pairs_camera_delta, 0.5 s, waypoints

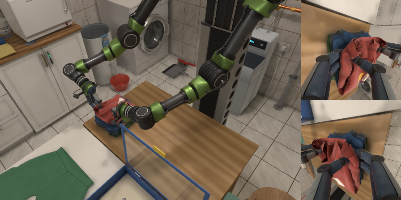R -266 42 1150, 43 86 27, -62 7 78, 0, tips 0 -4 141, 12 8 145, -12 9 145. L -167 95 1087, -45 34 82, -61 -79 -1, 0, tips 0 5 140, 12 -12 146, -12 -12 146. Base. Camera 909, -5 -71 -70

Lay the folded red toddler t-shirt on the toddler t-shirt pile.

R: position x=+0 y=+2 z=+2 rotation rx=+0.6 ry=+0.4 rz=-0.4 thumb thumb_x=+0 thumb_y=+20 thumb_z=-12 index index_x=+0 index_y=-19 index_z=-10 middle middle_x=+0 middle_y=-20 middle_z=-11 | L: position x=+0 y=+2 z=+0 rotation rx=+0.7 ry=+0.3 rz=-0.4 grip=-1 thumb thumb_x=+0 thumb_y=-19 thumb_z=-11 index index_x=+0 index_y=+21 index_z=-11 middle middle_x=+0 middle_y=+22 middle_z=-11 | base forward=+0 left=+0 turn_left=+0.0
